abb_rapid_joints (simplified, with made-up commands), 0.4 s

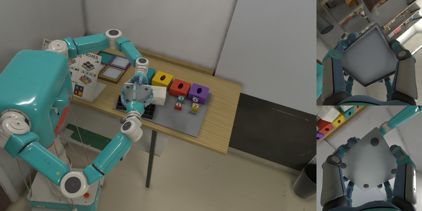R joints 60 40 -37 93 -46 43 116, 493 -8 1206, 0 100 1, -14 -1 99, 117, tips 0 -67 124, 66 0 124, 0 64 124, -66 0 124. L joints 80 53 -71 93 2 34 8, 494 3 1205, -1 -100 0, 99 -1 -16, 119, tips 0 66 124, 65 0 123, 0 -67 123, -65 0 123. Torso joints 467. Base. Camera 554 -892 2023, 3 71 -70, 99 5 9
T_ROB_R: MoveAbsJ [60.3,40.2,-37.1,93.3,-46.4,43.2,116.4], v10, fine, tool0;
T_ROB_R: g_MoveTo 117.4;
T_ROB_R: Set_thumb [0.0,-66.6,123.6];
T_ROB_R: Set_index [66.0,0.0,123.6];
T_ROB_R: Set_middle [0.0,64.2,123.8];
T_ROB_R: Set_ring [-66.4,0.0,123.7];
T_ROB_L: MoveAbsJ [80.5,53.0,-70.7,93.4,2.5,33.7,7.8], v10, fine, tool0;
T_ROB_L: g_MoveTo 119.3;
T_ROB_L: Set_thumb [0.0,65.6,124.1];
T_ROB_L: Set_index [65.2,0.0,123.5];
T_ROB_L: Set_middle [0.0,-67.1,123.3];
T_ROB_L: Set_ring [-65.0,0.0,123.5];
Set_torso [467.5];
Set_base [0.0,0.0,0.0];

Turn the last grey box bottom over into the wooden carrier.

T_ROB_R: MoveAbsJ [60.4,39.9,-37.1,92.7,-46.4,43.6,116.0], v20, fine, tool0;
T_ROB_R: g_MoveTo 102.7;
T_ROB_R: Set_thumb [0.0,-61.6,125.2];
T_ROB_R: Set_index [57.8,-2.5,125.2];
T_ROB_R: Set_middle [0.0,59.1,124.9];
T_ROB_R: Set_ring [-59.4,-2.5,125.2];
T_ROB_L: MoveAbsJ [80.5,52.9,-70.8,92.9,2.6,34.2,7.9], v20, fine, tool0;
T_ROB_L: g_MoveTo 104.7;
T_ROB_L: Set_thumb [0.0,59.4,125.0];
T_ROB_L: Set_index [53.2,4.0,125.5];
T_ROB_L: Set_middle [0.0,-59.0,125.4];
T_ROB_L: Set_ring [-53.5,4.0,125.5];
Set_base [4.0,-0.3,0.7];
